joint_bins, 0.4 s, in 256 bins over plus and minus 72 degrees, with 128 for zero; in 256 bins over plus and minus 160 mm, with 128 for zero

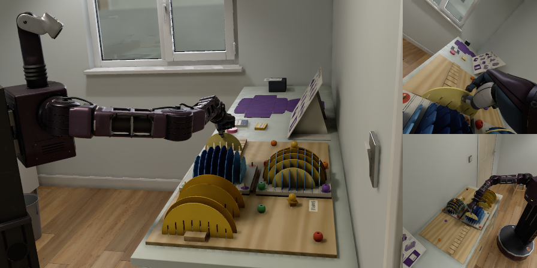R joints 81 33 -85 74 70 -36 19, 669 -69 161, 21 16 -96, 84 48 26, 0, tips 17 36 103, 19 47 106, 5 33 54, -8 32 49, -18 32 46. Torso joints 691. Base. Camera -277 -1426 683, 51 81 -30, 84 -54 -6

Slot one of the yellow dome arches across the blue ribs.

128 128 127 128 128 129 129 0 128 128 128 128 128 128 128 128 128 128 128 128 128 128 128 128 128 128 128
